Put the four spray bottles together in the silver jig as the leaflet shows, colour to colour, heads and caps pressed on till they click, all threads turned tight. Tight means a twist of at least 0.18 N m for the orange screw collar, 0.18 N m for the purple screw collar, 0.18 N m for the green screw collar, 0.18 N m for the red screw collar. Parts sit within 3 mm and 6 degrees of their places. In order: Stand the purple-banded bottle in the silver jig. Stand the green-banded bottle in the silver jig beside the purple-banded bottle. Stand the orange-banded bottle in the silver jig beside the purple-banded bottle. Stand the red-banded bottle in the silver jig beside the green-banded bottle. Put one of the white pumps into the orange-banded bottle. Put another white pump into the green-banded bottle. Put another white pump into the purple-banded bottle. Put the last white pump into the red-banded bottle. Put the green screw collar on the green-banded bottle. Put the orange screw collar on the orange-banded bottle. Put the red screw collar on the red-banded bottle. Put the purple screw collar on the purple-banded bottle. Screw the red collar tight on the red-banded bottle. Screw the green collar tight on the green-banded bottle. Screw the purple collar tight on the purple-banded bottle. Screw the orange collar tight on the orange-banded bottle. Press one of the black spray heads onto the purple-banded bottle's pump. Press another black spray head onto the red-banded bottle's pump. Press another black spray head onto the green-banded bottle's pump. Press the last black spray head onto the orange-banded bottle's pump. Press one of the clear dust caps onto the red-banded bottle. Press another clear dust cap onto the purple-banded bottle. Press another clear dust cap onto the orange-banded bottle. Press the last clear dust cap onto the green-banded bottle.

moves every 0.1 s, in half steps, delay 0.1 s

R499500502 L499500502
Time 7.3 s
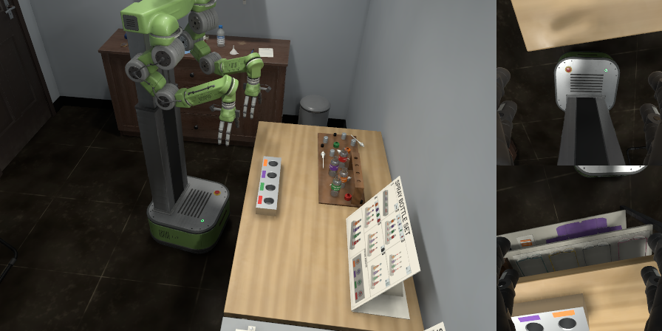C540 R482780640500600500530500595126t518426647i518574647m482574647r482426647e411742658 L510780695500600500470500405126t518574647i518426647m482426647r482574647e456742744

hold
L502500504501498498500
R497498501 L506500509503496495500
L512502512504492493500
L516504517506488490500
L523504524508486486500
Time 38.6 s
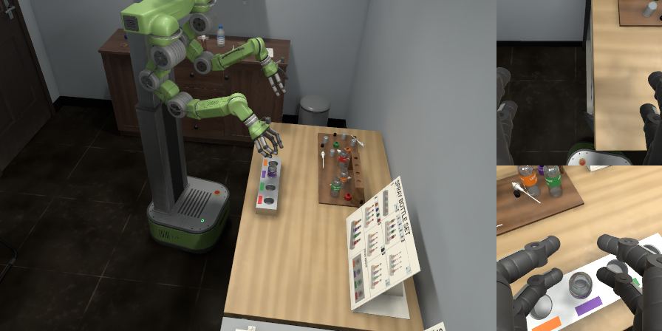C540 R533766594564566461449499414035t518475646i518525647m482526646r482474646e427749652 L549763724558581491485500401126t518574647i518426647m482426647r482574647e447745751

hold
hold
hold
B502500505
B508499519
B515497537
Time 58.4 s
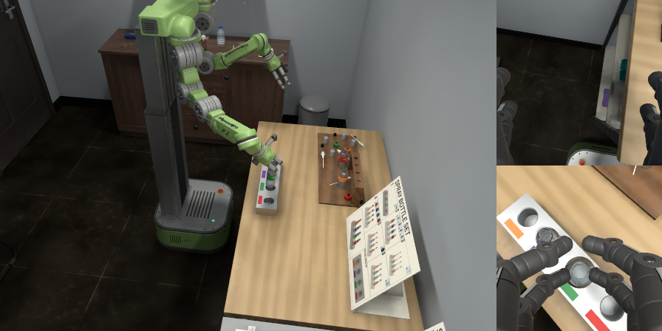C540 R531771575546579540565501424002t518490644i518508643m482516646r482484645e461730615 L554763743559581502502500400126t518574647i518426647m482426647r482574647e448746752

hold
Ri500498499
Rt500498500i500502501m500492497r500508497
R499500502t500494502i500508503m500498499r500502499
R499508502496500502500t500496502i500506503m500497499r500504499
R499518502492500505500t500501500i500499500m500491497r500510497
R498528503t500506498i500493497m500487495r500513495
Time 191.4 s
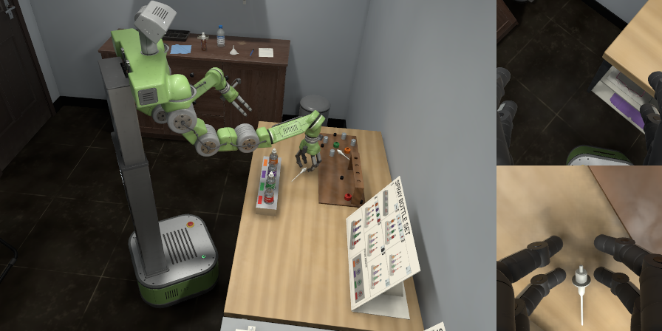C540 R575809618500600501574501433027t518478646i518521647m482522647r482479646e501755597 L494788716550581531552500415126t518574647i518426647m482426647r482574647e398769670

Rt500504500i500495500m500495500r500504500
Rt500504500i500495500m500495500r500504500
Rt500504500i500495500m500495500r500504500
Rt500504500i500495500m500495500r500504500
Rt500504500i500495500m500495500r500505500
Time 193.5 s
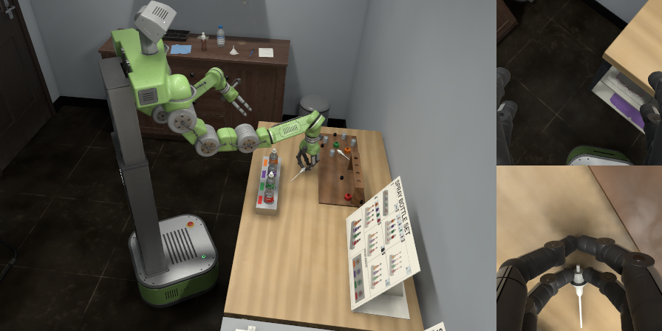C540 R575808618500600501574501433000t518492646i518505646m482511647r482487647e501755597 L494788716550581531552500415126t518574647i518426647m482426647r482574647e398769670

R498484499
R497468501e502490501
R490448501e502488504
R480432502t500502499e492478502 Le502502501
R463420503500502496500
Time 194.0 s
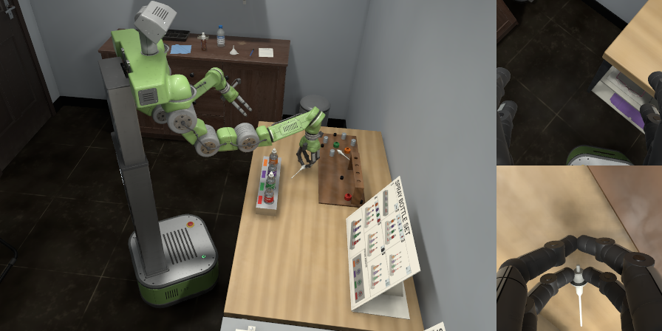C540 R574800618500600501574500433000t518492646i518505646m482511647r482487647e500752597 L494788716550581531552500415126t518574647i518426647m482426647r482574647e398770670

R450420502504506490500i500497499
R461416495509516475500
R480412487516526458500e430518476 Le502502501
R487414480522530445500
R484420473523534439500
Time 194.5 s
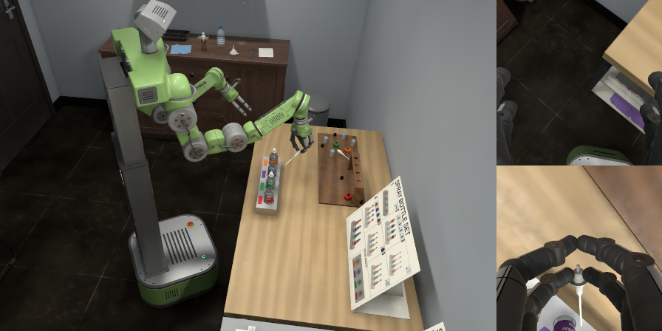C540 R566777617526596508563489423000t518492646i518505646m482511647r482487647e482756592 L494788716550581531552500415126t518574647i518426647m482426647r482574647e398770670

R471428470523536439500i500496498
R459436468525536438500
R444446465523534437500
R430456461523534437500
R416466457522536438500
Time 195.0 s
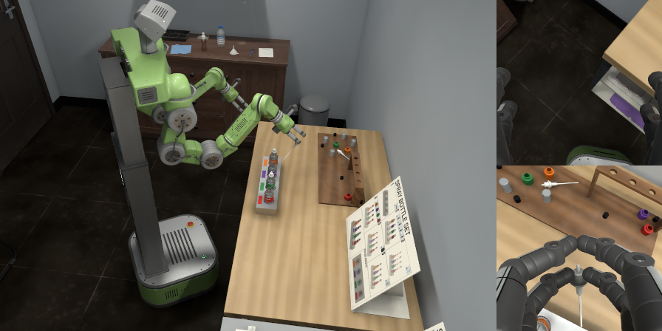C540 R557759608578562509525482405000t518492646i518505646m482511647r482487647e452776585 L494788716550581531552500415126t518574647i518426647m482426647r482574647e398770670

R408474455521534440500
R407480457520530444500
R411486461516526451500
R434490471511520462500e429522432 Le500498500
R461494483508512476500
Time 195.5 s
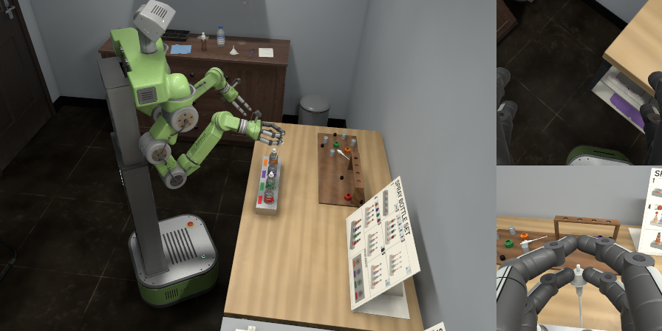C540 R534752597598518491492496400000t518492646i518505646m482511647r482487647e419786567 L494788716550581531552500415126t518574647i518426647m482426647r482574647e398770670

R484498492503506488500
hold
hold
R497500501
hold
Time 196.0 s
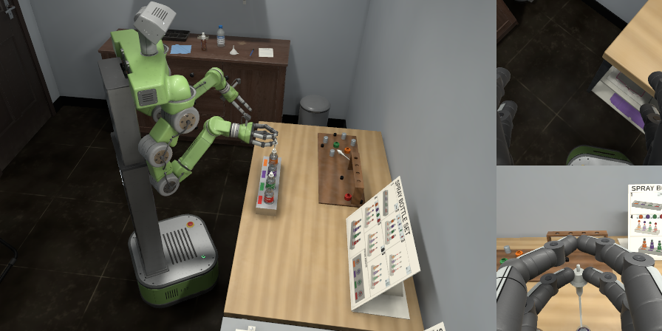C540 R531752595599510488488499401000t518492646i518505646m482511647r482487647e417787564 L494788716550581531552500415126t518574647i518426647m482426647r482574647e398770670

hold
R496510495503500499500e482480487 Le497488498
R494522491504500498500e469480478
R494536491
R497548498
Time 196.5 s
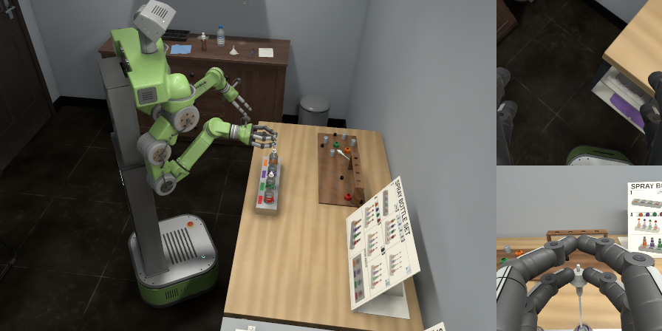C540 R530754595599510488488501401000t518492646i518505646m482511647r482487647e414784561 L494788716550581531552500415126t518574647i518426647m482426647r482574647e398768670

R500552500
R500554500
R500554500
R497552501i500497499
R497546501
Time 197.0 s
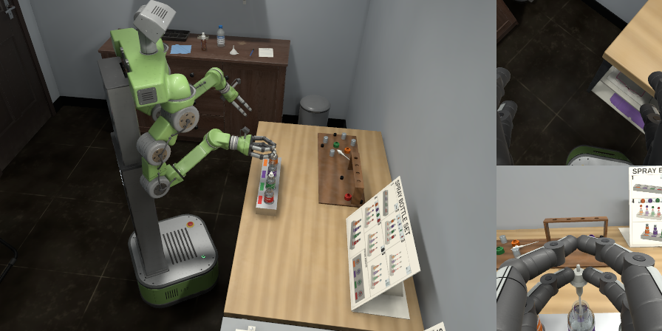C540 R530768594599509488488501401000t518492646i518505646m482511647r482487647e409784558 L494788716550581531552500415126t518574647i518426647m482426647r482574647e398768670

R498538499
R500528500
R500518500t500502499r500505498
Rt500498499i500501499m500498498r500502498
Rt500492500i500510500m500505499r500497499
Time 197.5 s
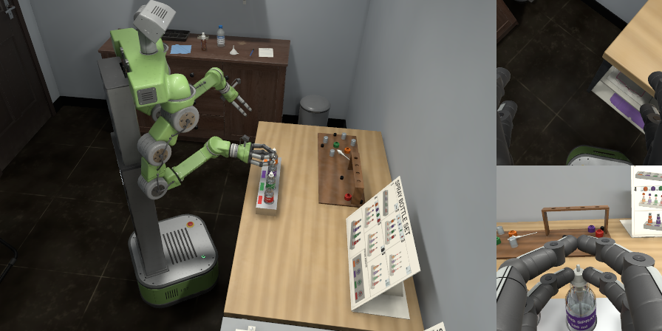C540 R530778594599509488488501401000t518492646i518505646m482511647r482487647e407785556 L494788716550581531552500415126t518574647i518426647m482426647r482574647e398768670

Rt500488501i500515501m500509500r500493500
Rm500510501r500493501
Rm500506501
Ri500503500
hold
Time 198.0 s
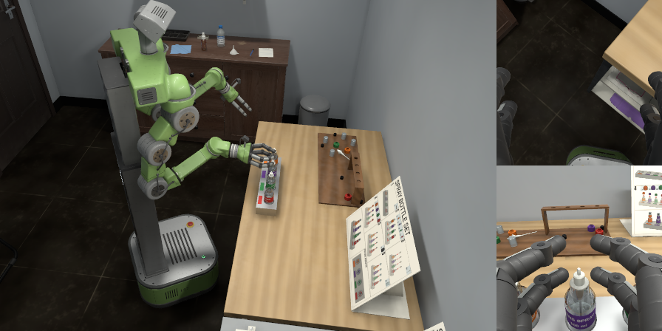C540 R530778594599510488488501401023t518480647i518519647m482520647r482480647e407784556 L494788716550581531552500415126t518574647i518426647m482426647r482574647e398769670

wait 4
R500500500
hold
hold
R500484500
R500466500
R498440499
R499420502
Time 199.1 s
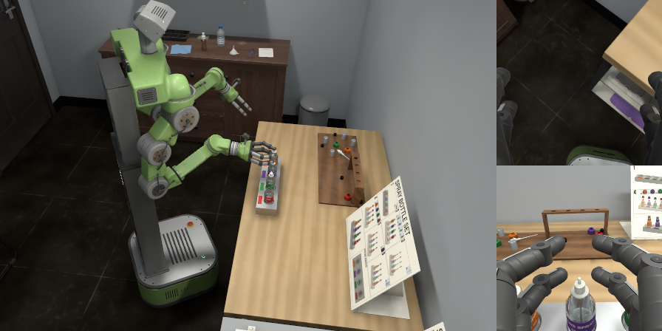C540 R530773594599510488488501401025t518480647i518520647m482520647r482479647e407784557 L494788716550581531552500415126t518574647i518426647m482426647r482574647e398768670

R499432502
R500454500
R498476499
R498492499
hold
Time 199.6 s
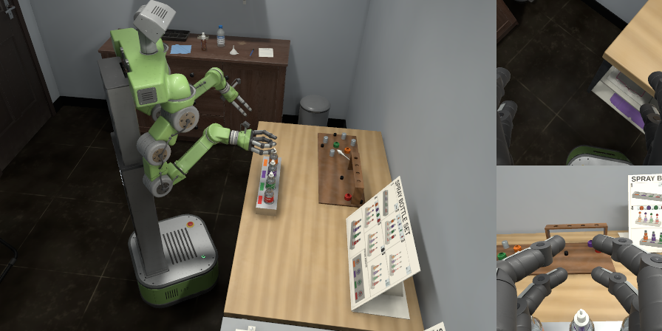C540 R530760594599510488488501401025t518480647i518520647m482520647r482479647e411785560 L494788716550581531552500415126t518574647i518426647m482426647r482574647e398769670

hold
B501499503
B503497513
B507494528
B511491542
B514488553
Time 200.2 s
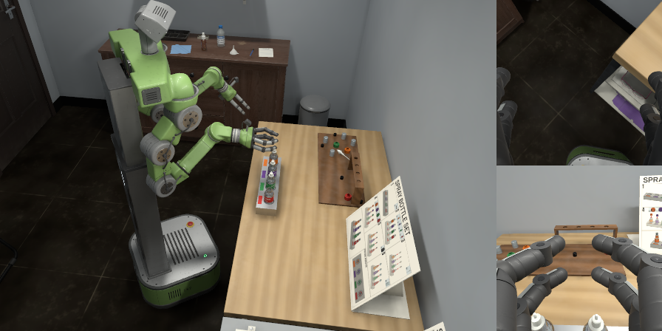C540 R533759601599509494494501400025t518480647i518520647m482520647r482479647e415785560 L490788720548581534557500418126t518574647i518426647m482426647r482574647e397768669

B516487562
B518486569
B518485572
B518485572
B518486568
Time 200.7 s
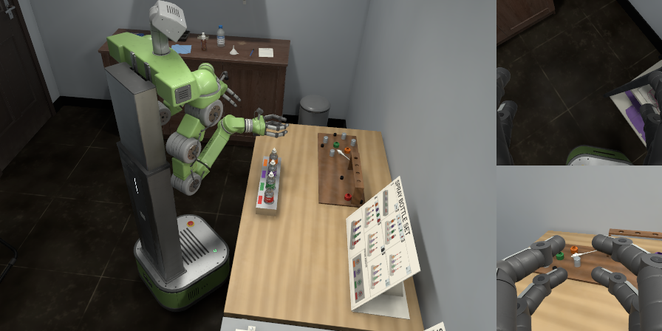C540 R546760635597510521521501402025t518480647i518520647m482520647r482479647e445785564 L472788738537581545577500436126t518574647i518426647m482426647r482574647e396769663

B516487562
B514489553
B511491542
R496498500501500498500 B507494528
B503497514
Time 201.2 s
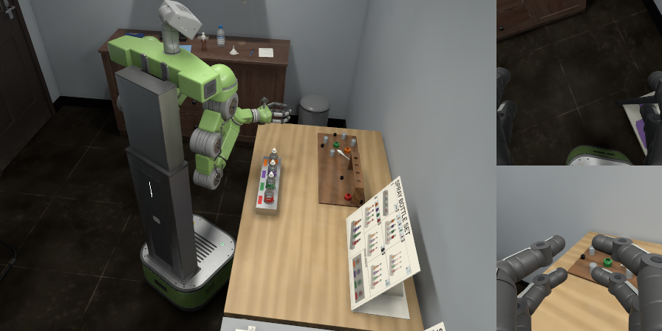C540 R549760660592509538538501408025t518480647i518520647m482520647r482479647e463785571 L458788747528581551587500451126t518574647i518426647m482426647r482574647e396768660

hold
hold
hold
hold
hold
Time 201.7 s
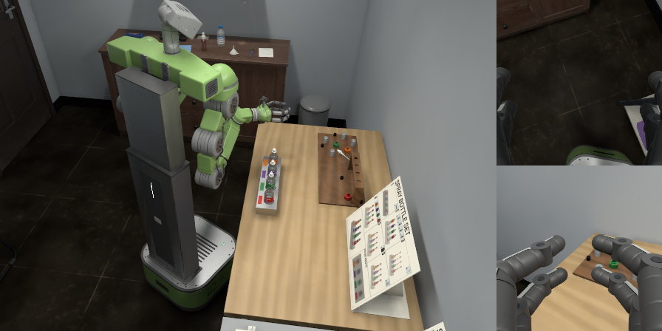C540 R548760660592509539539501408025t518480647i518520647m482520647r482479647e463785571 L457788747528581552588500452126t518574647i518426647m482426647r482574647e396768660

R511502502496500502500t500504500i500497500m500497500r500504500
R522502502491500506500t500505498i500494498m500494498r500506498
R542504505484502511500t500503500i500498500m500497500r500503500
R562506510476502516500t500503499i500496499m500496499r500504499
R584510517470502522500t500506498i500492497m500492497r500508497
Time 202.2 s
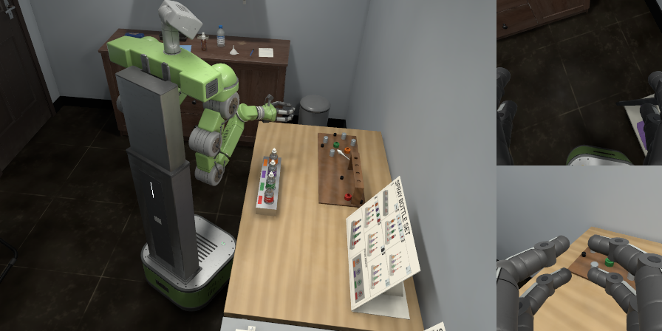C540 R555761661591518537538495408017t518484646i518517646m482516646r482484646e463785577 L457788747528581552588500452126t518574647i518426647m482426647r482574647e396769660

R599510519465502526500t500499500i500500501m500501500r500499500
R609512518462500528500r500497501
R611514515458498530500m500505502
R609516511458494533500
R609518506459488536500i500501500
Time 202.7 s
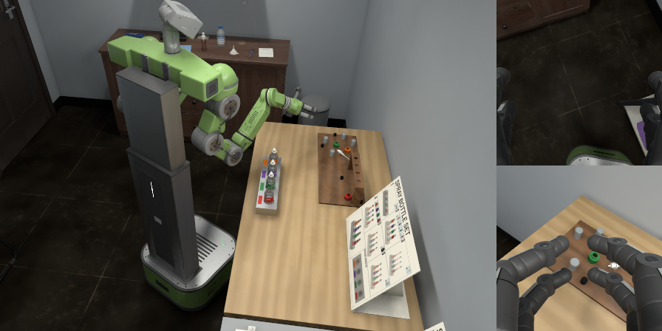C540 R586767666581554524544472415017t518483646i518516647m482516646r482484646e489780612 L457788748528581552588500452126t518574647i518426647m482426647r482574647e396769659

R608522501460480541500
R605526497463474545500
R597530487468466544500
R586536478474458543500
R572542467484448542500
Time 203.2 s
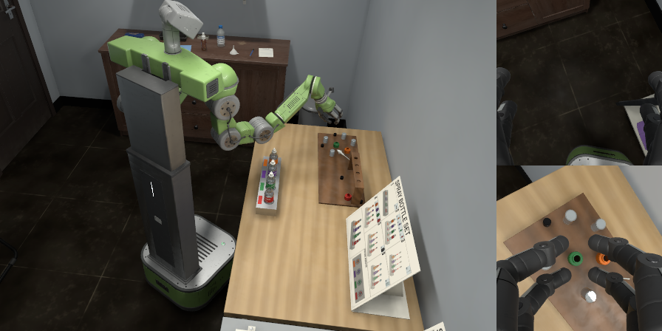C540 R613776664546587518576471442018t518483646i518517647m482517646r482484646e523758624 L457788748528581552588500452126t518574647i518426647m482426647r482574647e396769659

R559548459492442540500
R539552449502438534500
R521556443512436526500e571472457 Le502498501
R505556439517438518500
R495548443520446513500
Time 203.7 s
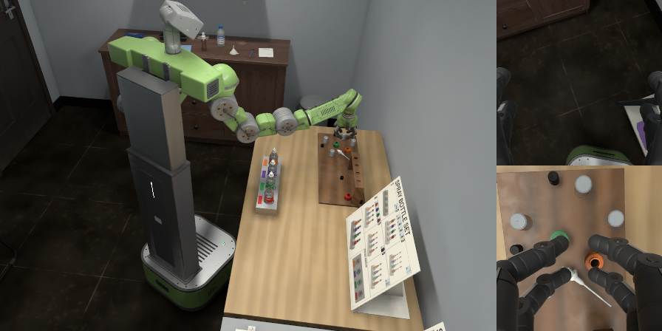C540 R622792651504594535600497495018t518483646i518517647m482517646r482484646e545746614 L457788747528581552588500452126t518574647i518426647m482426647r482574647e396768659

R493532458516460508500
R492520474511476505500
R496508488506488501500
hold
R496498500
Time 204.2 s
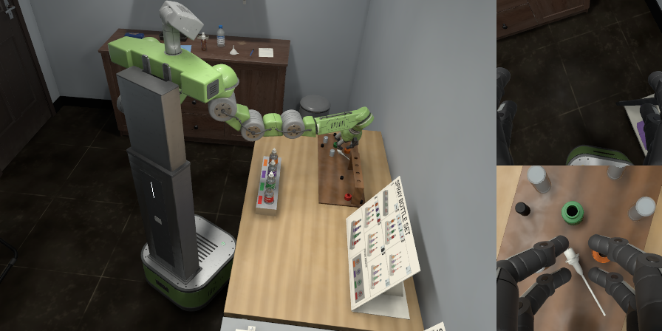C540 R621797645492590543599501517018t518483646i518517647m482517646r482484646e549744609 L457788747528581552588500452126t518574647i518426647m482426647r482574647e396768659

hold
hold
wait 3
R494496501
hold
hold
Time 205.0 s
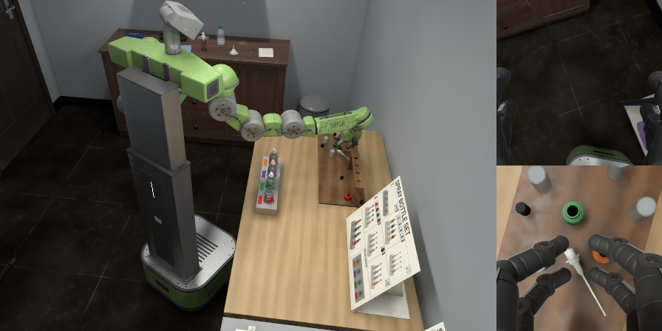C540 R621797645492590543599501516018t518483646i518517647m482517646r482484646e549745609 L457788747528581552588500452126t518574647i518426647m482426647r482574647e396768659

hold
R497512501 Le497490498
R496526502
R496530502
R497528501498502499500
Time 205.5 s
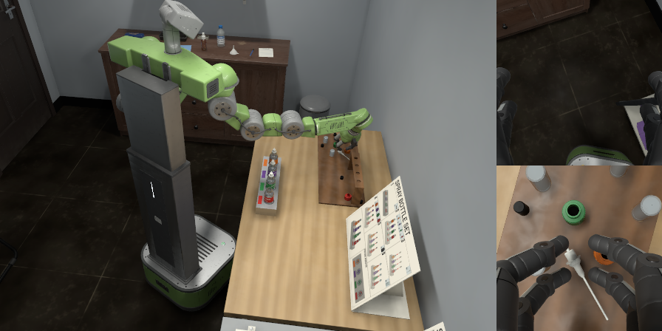C540 R620801645492590543599501516018t518483646i518517647m482517646r482484646e549746610 L457788747528581552588500452126t518574647i518426647m482426647r482574647e396767659

R497522501
R496518500500500500500
hold
hold
hold
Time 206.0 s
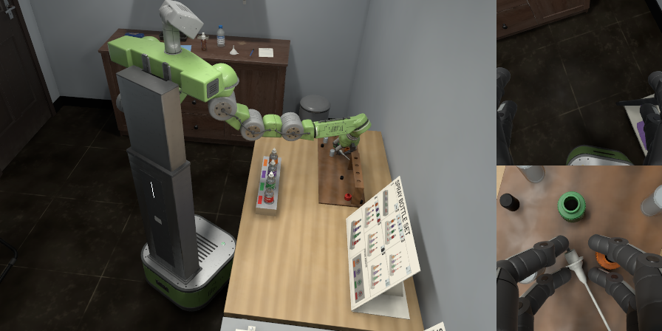C540 R620806645492590543599501516018t518483646i518517647m482517646r482484646e549748610 L457788747528581552588500452126t518574647i518426647m482426647r482574647e396767659

Rt500502500i500497500m500498500r500502500
Rt500504500i500494500m500495500r500504500
Rt500504500r500504500
Rt500504500i500494500m500495500r500504500
Rt500504500i500494499m500495500r500504500
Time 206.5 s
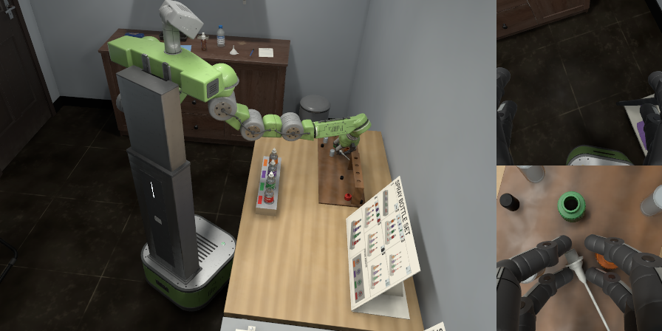C540 R620806645492590543599501516009t518487646i518512647m482513647r482487646e549748610 L457788747528581552588500452126t518574647i518426647m482426647r482574647e396767659

Rt500504500i500494499m500495500r500504500
Rt500504500i500495500m500499500r500499500
Rt500504500r500500499
Rt500504500m500500499r500500499
Rt500501499i500497498m500496498r500504499
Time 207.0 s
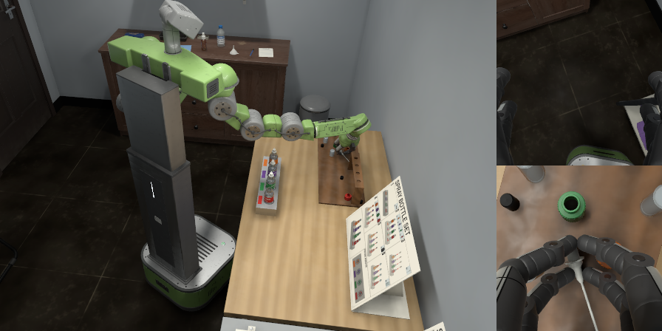C540 R620806645492590543599501516000t518492647i518506647m482511647r482487647e549748610 L457788747528581552588500452126t518574647i518426647m482426647r482574647e396767659

Rt500502498i500494497m500493498r500506498
Rr500506498
Rt500503499m500494498r500506498
Ri500495498
hold
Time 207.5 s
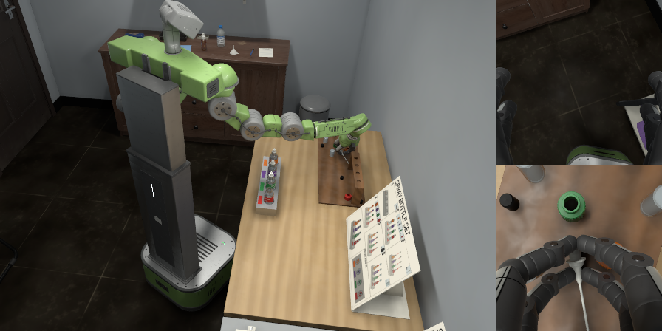C540 R620806645492590543599501516000t518492646i518505646m482509647r482488646e549748610 L457788747528581552588500452126t518574647i518426647m482426647r482574647e396767659

hold
R497490501
R497480501
R497466498
R497456498
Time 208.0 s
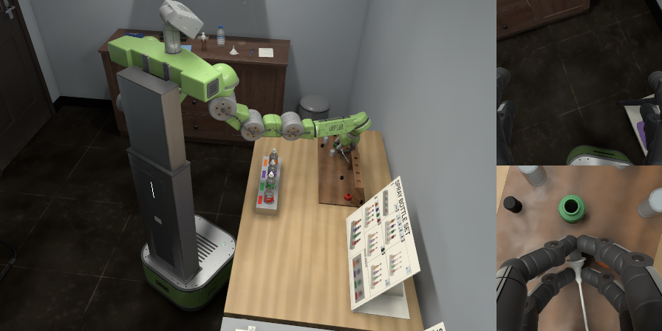C540 R621802645492590543599501516000t518492646i518505646m482509646r482488646e548746610 L457788747528581552588500452126t518574647i518426647m482426647r482574647e396767659

R497460501
R497472501
hold
R498494499
hold
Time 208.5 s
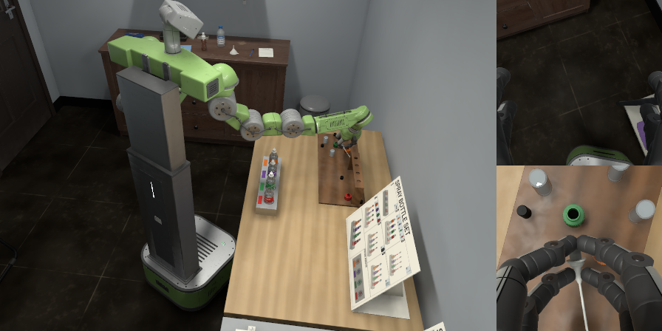C540 R621796645492590543599501516000t518492646i518505646m482509646r482488646e549744610 L457788747528581552588500452126t518574647i518426647m482426647r482574647e396767659

hold
R496486500i500496498 L496480500
R496472500 L496460500
R497450501 L498452499
R497430501t500502499 L498458499
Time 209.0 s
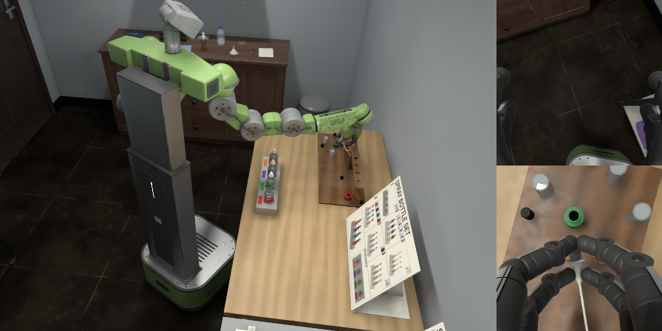C540 R621791645492590543599501516000t518492646i518505646m482509646r482488646e549741610 L457781747528581552588500452126t518574647i518426647m482426647r482574647e397765660

R497420501 L497474501
R497424501
R498442499
R498464499
R497484498
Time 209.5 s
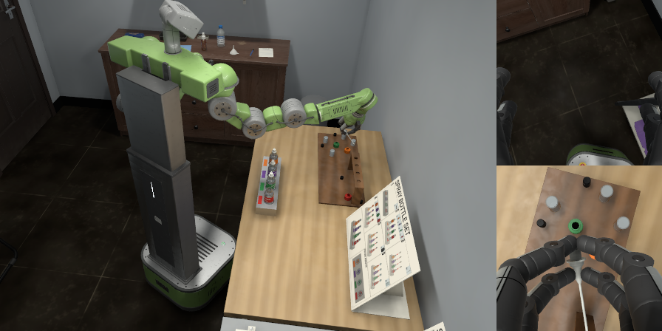C540 R621774646492590543599501516000t518492646i518505646m482508646r482488646e550730610 L457778747528581552588500452126t518574647i518426647m482426647r482574647e398763661

R496494500
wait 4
L496498500
hold
L496500500
L496500500
hold
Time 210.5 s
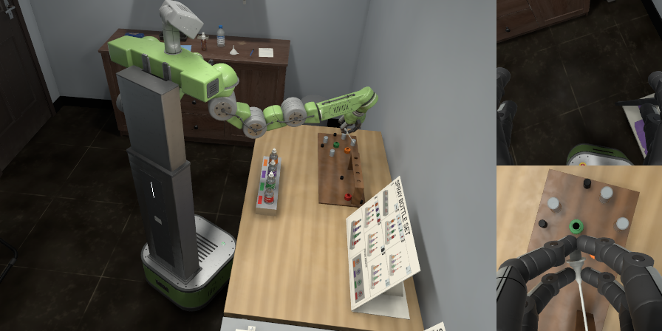C540 R621774646492590543599501516000t518492646i518505646m482508646r482488646e550730610 L457778747528581552588500452126t518574647i518426647m482426647r482574647e398763661

hold
B499501493
B498502479
B496503464
B494504452
B493506442
